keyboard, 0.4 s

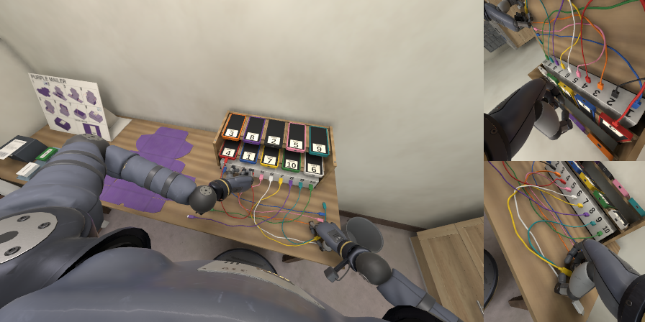R 287 690 118, -3 100 6, -33 -7 94, 13, tips 18 27 107, 17 65 108, 7 44 74, -10 40 66, -21 39 60. L 0 527 329, 10 27 96, -88 -42 21, 6, tips 17 -32 106, 18 -62 108, 6 -44 75, -10 -40 66, -21 -39 59. Base. Head 14 55. Camera 690, 0 82 57, 100 0 0

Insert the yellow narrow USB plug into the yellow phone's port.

R> x8 thumb 1 6 -2 index 1 -7 0
